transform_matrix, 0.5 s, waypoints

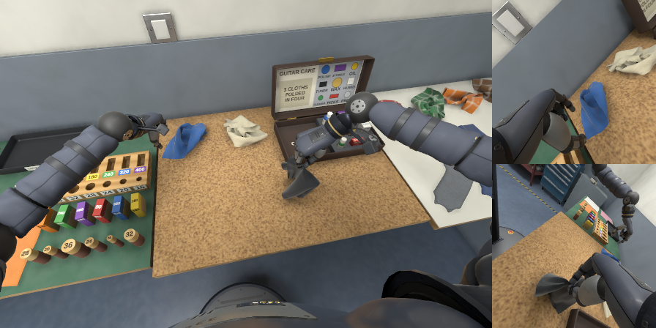R 468 -237 151, 0 0 -100, -5 100 0, 0, tips 14 41 123, 16 54 124, 7 45 63, -10 43 56, -22 41 51. L 653 202 143, 13 -3 -99, -97 22 -13, 32, tips 15 -14 124, 15 -79 125, 6 -44 74, -10 -40 66, -21 -39 60. Base. Head -8 55. Camera 122 -10 692, 57 -8 -82, -14 -99 0
right matrix: -0.999 -0.047 0.003 0.468 -0.047 0.999 0.002 -0.237 -0.003 0.002 -1.000 0.151; gripper: 0.000; thumb: 0.014 0.041 0.123; index: 0.016 0.054 0.124; middle: 0.007 0.045 0.063; ring: -0.010 0.043 0.056; little: -0.022 0.041 0.051
left matrix: -0.224 -0.966 0.132 0.653 -0.975 0.222 -0.029 0.202 -0.001 -0.135 -0.991 0.143; gripper: 0.032; thumb: 0.015 -0.014 0.124; index: 0.015 -0.079 0.125; middle: 0.006 -0.044 0.074; ring: -0.010 -0.040 0.066; little: -0.021 -0.039 0.060
base: 0.000 0.000 0.000
head: -0.140 0.958

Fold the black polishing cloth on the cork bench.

right matrix: -0.999 -0.047 0.002 0.467 -0.047 0.998 -0.043 -0.209 0.000 -0.043 -0.999 0.119; thumb: 0.019 0.070 0.108; index: 0.022 0.027 0.109; little: -0.021 0.041 0.052
left middle: 0.006 -0.043 0.074
head: -0.143 0.957
